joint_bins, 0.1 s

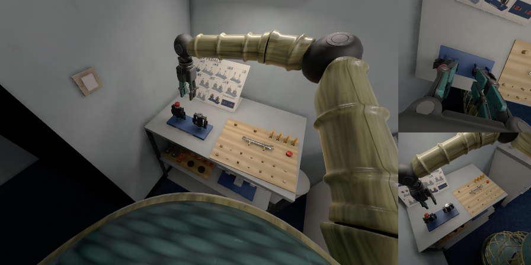R joints 106 2 76 78 108 81 -92, 749 239 220, 0 -1 -100, -27 -96 0, 43. Torso joints 659. Camera 125 19 683, 62 16 -76, 25 -97 0

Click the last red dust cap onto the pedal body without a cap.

128 137 126 139 126 126 129 97 128
